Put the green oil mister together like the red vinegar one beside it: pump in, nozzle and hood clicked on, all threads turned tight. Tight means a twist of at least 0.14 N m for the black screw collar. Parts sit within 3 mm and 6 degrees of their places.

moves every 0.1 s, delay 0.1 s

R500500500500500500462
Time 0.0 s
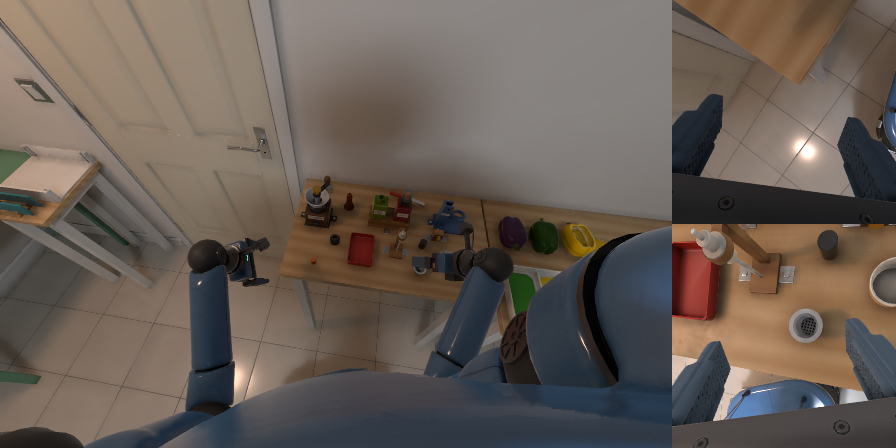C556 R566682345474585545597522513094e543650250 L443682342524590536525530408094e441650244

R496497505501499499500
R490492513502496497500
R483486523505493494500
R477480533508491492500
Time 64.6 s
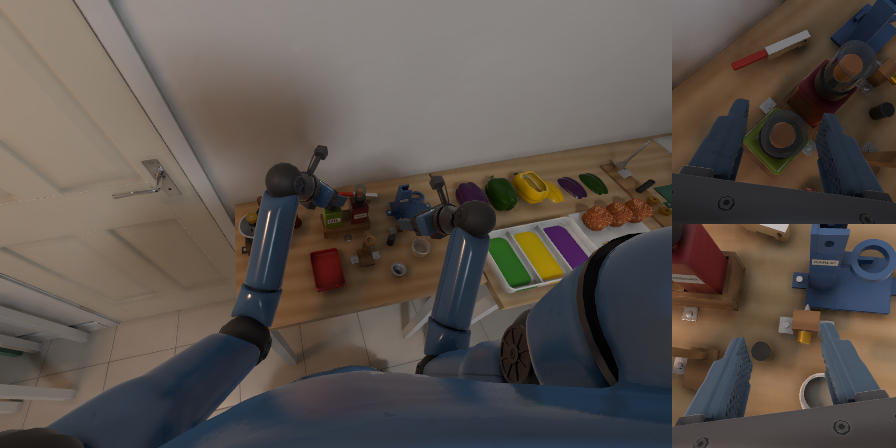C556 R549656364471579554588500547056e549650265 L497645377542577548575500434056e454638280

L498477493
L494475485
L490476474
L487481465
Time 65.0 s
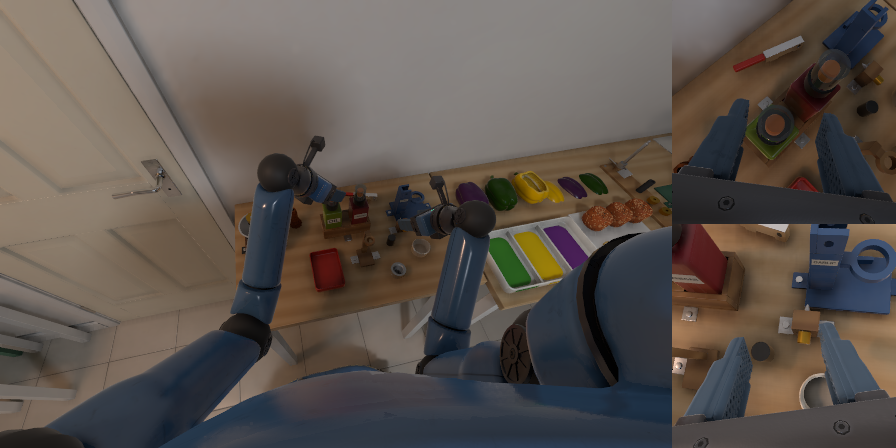C556 R549656364471579554588500548056e549650265 L495635372542576549576500435056e454637281

L487488464
L488494468
L491497476
L494499484
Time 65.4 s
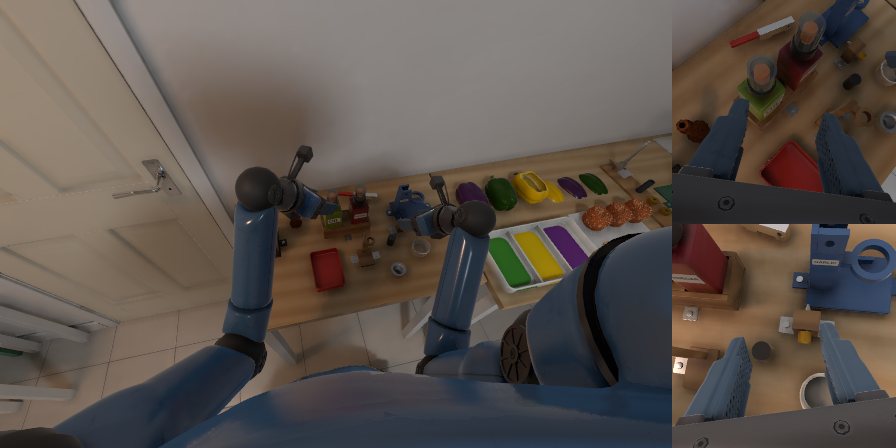C556 R549656364471579554588500548056e549650266 L489630358542576549576500435056e452641275

L497500492
hold
hold
hold
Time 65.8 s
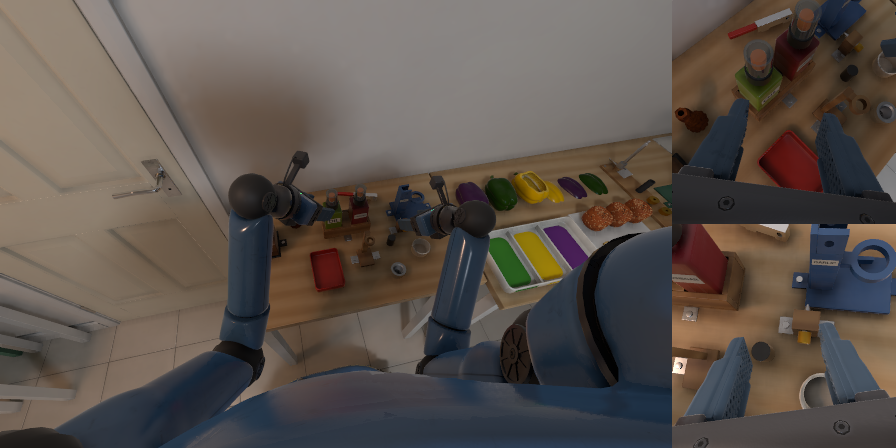C556 R549656364471579554588500547056e549650265 L488630355542576549576500434056e451643272

hold
hold
hold
hold
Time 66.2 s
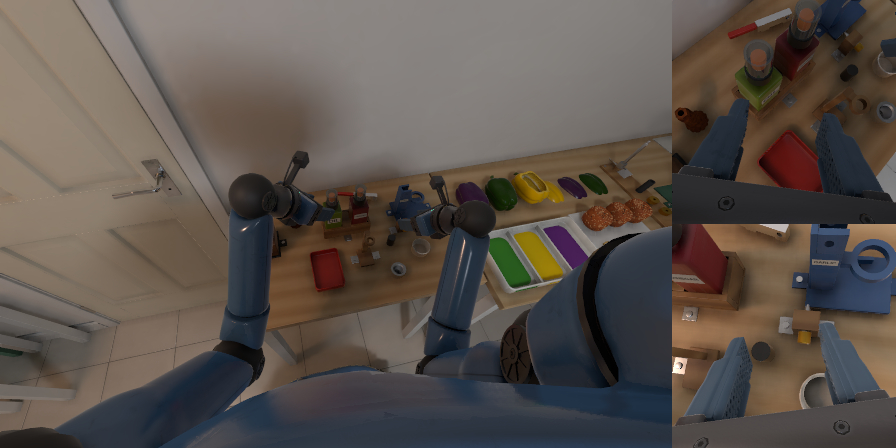C556 R549656364471579554588500547056e549650265 L488630355542577548575500434056e451642272

hold
hold
hold
hold
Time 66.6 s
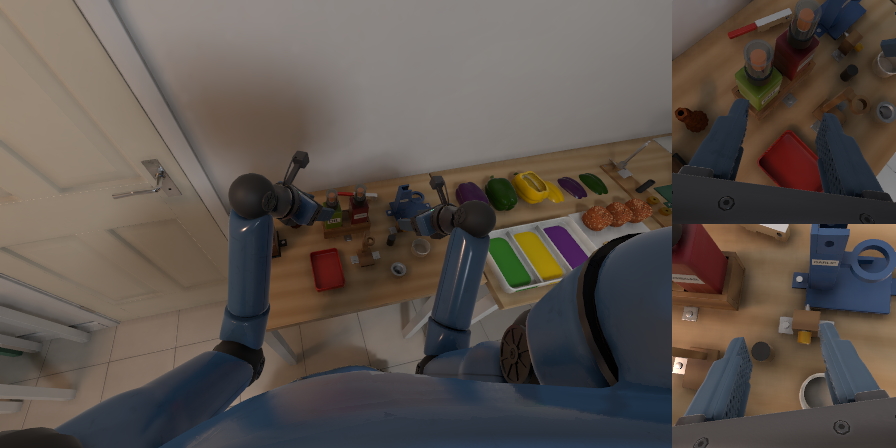C556 R549656364471579554588500547056e549650265 L488630355542577548575500434056e451642272

done
